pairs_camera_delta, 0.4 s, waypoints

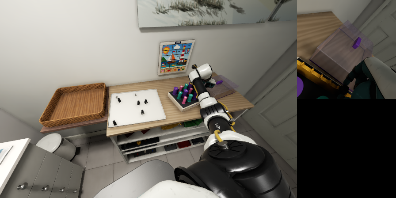R 435 -83 827, 1 68 73, 90 -33 29, 10, tips 15 29 124, 15 65 125, 7 44 68, -10 42 60, -22 40 54. Base. Head -29 46. Camera 640, 0 -69 -73

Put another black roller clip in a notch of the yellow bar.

position x=-42 y=-29 z=-36 rotation rx=+0.0 ry=-2.1 rz=-2.2 grip=+1 thumb thumb_x=+0 thumb_y=+0 thumb_z=+0 index index_x=+0 index_y=+0 index_z=+0 middle middle_x=+0 middle_y=+0 middle_z=+4 ring ring_x=+0 ring_y=-1 ring_z=+5 little little_x=+0 little_y=-1 little_z=+4
